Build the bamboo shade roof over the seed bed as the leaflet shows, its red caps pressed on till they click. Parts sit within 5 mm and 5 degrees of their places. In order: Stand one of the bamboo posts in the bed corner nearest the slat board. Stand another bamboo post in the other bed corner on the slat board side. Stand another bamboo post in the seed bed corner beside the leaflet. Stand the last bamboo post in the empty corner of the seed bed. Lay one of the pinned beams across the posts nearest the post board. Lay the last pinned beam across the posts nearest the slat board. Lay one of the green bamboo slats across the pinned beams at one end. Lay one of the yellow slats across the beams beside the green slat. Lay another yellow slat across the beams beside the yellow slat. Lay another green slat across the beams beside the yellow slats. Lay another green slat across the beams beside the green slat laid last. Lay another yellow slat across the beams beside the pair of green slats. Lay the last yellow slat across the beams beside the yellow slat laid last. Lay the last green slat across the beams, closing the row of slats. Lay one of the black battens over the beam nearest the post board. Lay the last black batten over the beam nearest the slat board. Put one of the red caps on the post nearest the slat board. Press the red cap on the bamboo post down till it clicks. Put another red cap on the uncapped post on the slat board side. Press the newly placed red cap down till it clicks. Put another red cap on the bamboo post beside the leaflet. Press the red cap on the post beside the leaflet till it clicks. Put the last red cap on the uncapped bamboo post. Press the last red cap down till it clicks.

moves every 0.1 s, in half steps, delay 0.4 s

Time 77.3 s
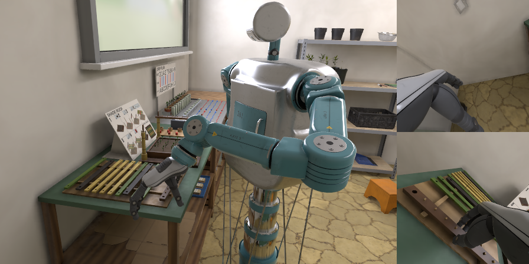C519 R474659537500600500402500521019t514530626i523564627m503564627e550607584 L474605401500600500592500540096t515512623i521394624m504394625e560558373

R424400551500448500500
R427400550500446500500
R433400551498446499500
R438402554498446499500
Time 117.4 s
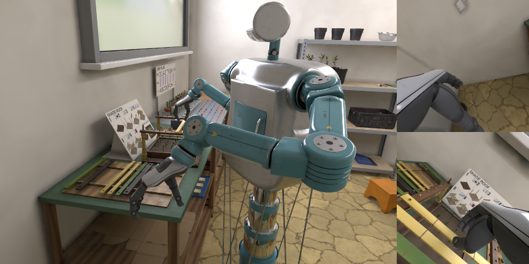C519 R479612634501600492401502512022t516528623i521565626m504565626e559590604 L474605401500600500592500540096t515512623i521394624m504394625e560558373

R430500383506508501500
R438524383503506502500
R451548386502504501500
R461568387502504501500
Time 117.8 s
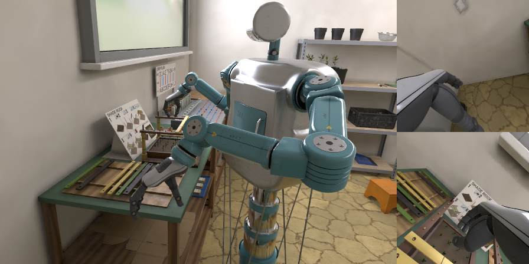C519 R466602617502600495401502515021t516529624i521565626m504565626e550589607 L474605401500600500592500540096t515512623i521394624m504394625e560558373

R469580390
R475586393
R477590396
R481594398
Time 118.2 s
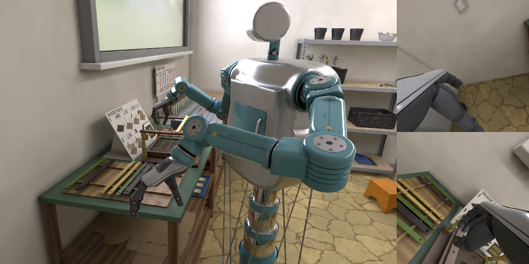C519 R452608590501600499402501520021t516529624i521565626m504565626e538591607 L474605401500600500592500540096t515512623i521394624m504394625e560558373

R482594399
R483594402
R484592408
R489580424
